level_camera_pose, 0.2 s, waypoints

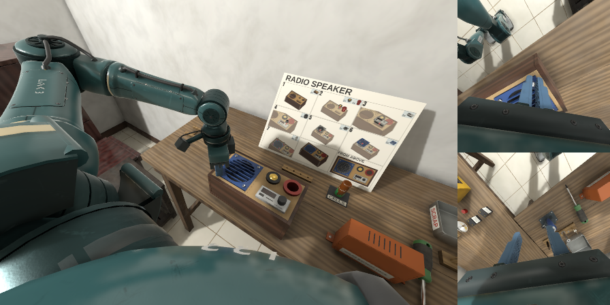R 531 255 -102, 0 100 1, -52 -1 85, 49. L -30 404 330, 1 100 0, -16 0 99, 8. Base. Head 37 45. Camera 1318, 0 71 71, 100 0 0
R633564224500600501448499585049 L493601332501600500484500599008 B500500500 E500500

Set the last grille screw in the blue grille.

R633564225 L492601333500600501537499593000
